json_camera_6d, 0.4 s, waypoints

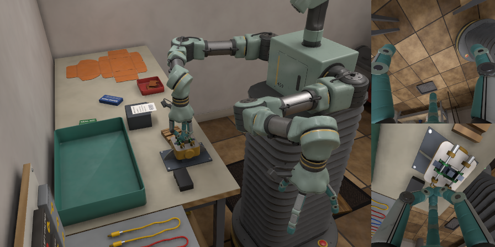R -12 51 1302, 3 83 56, 95 -20 24, 0, tips 0 -7 147, 6 5 147, -7 4 147. L 306 221 885, 4 83 56, -43 -49 76, 142, tips 0 82 147, 71 -41 147, -71 -41 147. Base. Camera 903, -4 -83 -55
{"right": {"position": [-0.012, 0.051, 1.302], "rotation": [-0.310, -0.519, 0.796, 0.950, -0.199, 0.240], "gripper": 0.000, "thumb": [0.000, -0.007, 0.147], "index": [0.006, 0.005, 0.147], "middle": [-0.007, 0.004, 0.147]}, "left": {"position": [0.306, 0.221, 0.885], "rotation": [-0.904, 0.266, -0.336, -0.427, -0.490, 0.760], "gripper": 0.142, "thumb": [0.000, 0.082, 0.147], "index": [0.071, -0.041, 0.147], "middle": [-0.071, -0.041, 0.147]}, "base": [0.000, 0.000, 0.000]}

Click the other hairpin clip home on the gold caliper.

{"right": {"position": [-0.013, 0.058, 1.306], "rotation": [-0.310, -0.519, 0.797, 0.950, -0.205, 0.236], "gripper": 0.000, "thumb": [0.000, -0.002, 0.144], "index": [0.001, 0.001, 0.144], "middle": [-0.002, 0.001, 0.144]}, "left": {"position": [0.307, 0.221, 0.885], "rotation": [-0.904, 0.265, -0.336, -0.427, -0.491, 0.760], "gripper": 0.142, "thumb": [0.000, 0.082, 0.147], "index": [0.071, -0.041, 0.147], "middle": [-0.071, -0.041, 0.147]}, "base": [0.000, 0.000, 0.000]}
